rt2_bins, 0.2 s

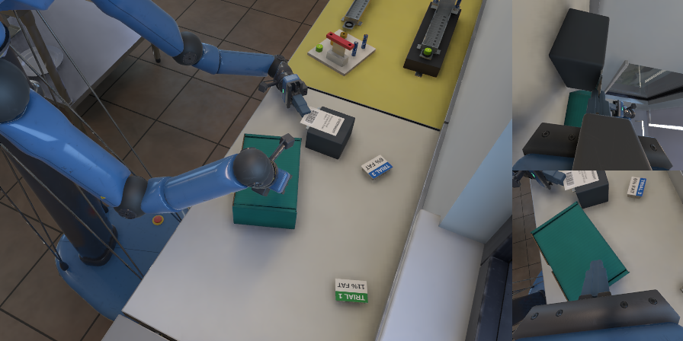R 585 -99 1004, 22 49 -85, 91 -40 0, 0. L 640 225 916, 48 -88 0, 0 0 100, 0. Base. Camera 613 -728 1900, -8 59 -81, 99 13 0

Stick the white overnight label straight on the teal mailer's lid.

0 128 128 128 128 128 128 254 125 128 139 128 128 128 255 128 128 128
